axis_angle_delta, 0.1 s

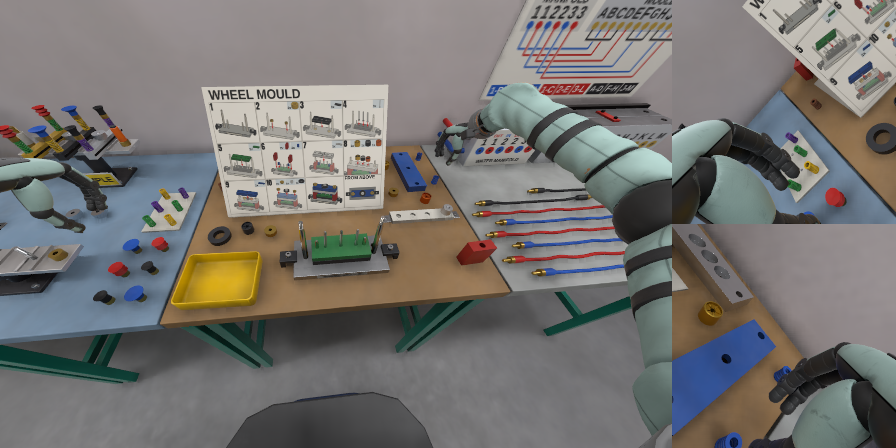R 697 -375 947, 0 1 -100, 99 16 0, 30, tips 12 18 104, 20 61 106, 5 61 105. L 436 331 1054, 0 0 -100, -100 0 0, 30, tips 13 -18 105, 20 -60 105, 6 -61 106. Base. Head -6 39. Camera 179 -9 1304, 64 -8 -77, -10 -99 2

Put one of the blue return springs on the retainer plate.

right position: 0.5 -0.6 -3.0; rotation: -0.66 -0.45 0.60 0.8; gripper: 3.0; thumb: 0.0 0.0 0.0; index: 0.0 0.0 0.0; middle: 0.0 0.0 0.0
left position: 0.0 0.0 0.0; rotation: -0.97 0.21 -0.07 0.1; gripper: 3.0; thumb: 0.0 0.0 0.0; index: 0.0 0.1 0.0; middle: 0.0 0.0 0.0
base: 0.0 0.0 0.0
head: 0.1 0.0
